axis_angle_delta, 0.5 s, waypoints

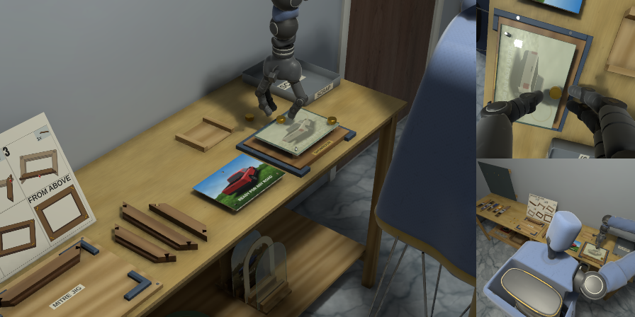R 682 -182 87, 0 -1 -100, 98 21 0, 42, tips 0 -33 177, 15 32 178, -15 31 178. Base. Camera -494 1402 1253, 53 -63 -56, -76 -65 0

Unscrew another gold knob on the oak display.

position: 0.1 0.0 -1.9; rotation: 0.00 -0.08 -1.00 3.0; gripper: 4.3; thumb: 0.0 0.0 0.0; index: 0.0 0.0 0.0; middle: 0.0 0.1 0.0
base: 0.0 0.0 0.0
